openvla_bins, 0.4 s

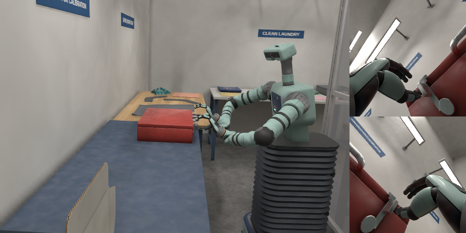R 140 -34 2036, -99 5 13, -7 -97 -22, 32, tips 13 17 104, 18 62 105, 3 62 105. L 127 38 1732, -100 7 -1, 7 97 23, 32, tips 13 -17 105, 18 -61 105, 3 -62 105. Base. Camera 528, 4 -97 -23

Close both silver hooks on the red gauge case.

145 128 131 128 128 128 120 128 125 128 128 130 128 128 130 128 145 130 125 128 128 128 118 128 129 128 128 126 128 128 126 128 128 128 128
